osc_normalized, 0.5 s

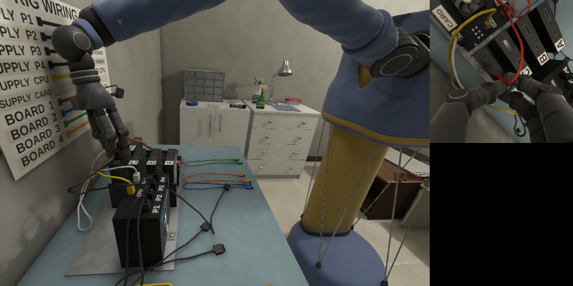R 294 -1133 979, 8 23 -97, 61 76 23, 0, tips 0 -5 174, 15 14 178, -15 3 175. Base. Camera 787 -902 1231, -91 9 -41, 7 100 7

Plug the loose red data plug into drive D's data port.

[-0.010, -0.007, -0.013, 0.000, 0.000, 0.000, 1.00, 0.000, 0.000, 0.000, 0.000, 0.000, 0.000, 0.000, 0.000, 0.000, 0.000, 0.000, 0.000]
